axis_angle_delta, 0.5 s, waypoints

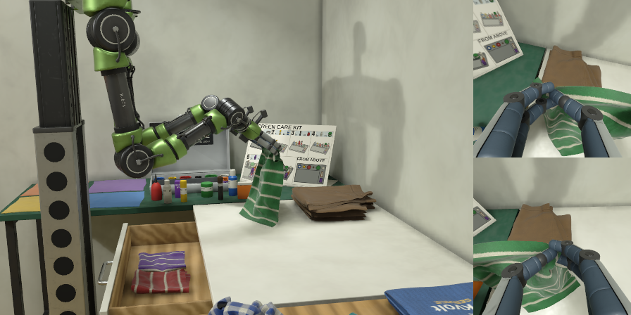R 600 -26 1049, 78 6 -63, 9 -100 2, 0, tips 0 -1 142, 12 4 146, -12 10 144. L 587 147 1050, 78 6 -62, 11 -99 5, 0, tips 0 4 144, 12 -5 146, -12 3 144. Base. Camera 227 -1750 1326, 13 98 -17, 99 -14 -2

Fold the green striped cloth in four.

right position: 0.4 -2.9 5.1; rotation: 0.09 -0.98 -0.18 12.9; thumb: 0.0 2.4 -1.7; index: 0.0 -2.4 -1.4; middle: 0.0 -1.9 -0.9
left position: 1.1 -2.8 5.0; rotation: 0.16 -0.95 -0.25 13.3; gripper: 0.1; thumb: 0.0 -2.9 -2.0; index: 0.0 2.6 -1.5; middle: 0.0 1.9 -1.2
base: 0.0 0.0 0.0
